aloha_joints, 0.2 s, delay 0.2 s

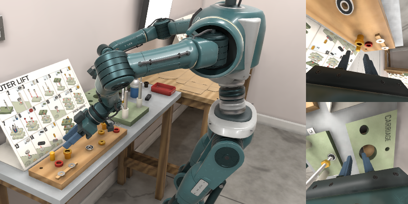R joints 74 21 -98 64 -98 72 -35, 548 -134 50, 0 0 -100, 98 -17 0, 30. L joints 86 50 -131 111 -160 70 -55, 484 323 69, 62 36 -70, -50 86 0, 39. Torso joints 446. Base. Camera -30 1163 687, 23 -88 -43, -96 -28 7
[1.500, 0.876, -2.281, 1.939, -2.801, 1.216, -0.953, 0.36, 1.297, 0.369, -1.705, 1.121, -1.706, 1.251, -0.605, 0.27, 0.446, 0.000, 0.000, 0.000]

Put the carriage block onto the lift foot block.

[1.500, 0.876, -2.281, 1.939, -2.800, 1.216, -0.953, 0.36, 1.257, 0.334, -1.718, 1.053, -1.723, 1.214, -0.634, 0.27, 0.446, 0.000, 0.000, 0.000]
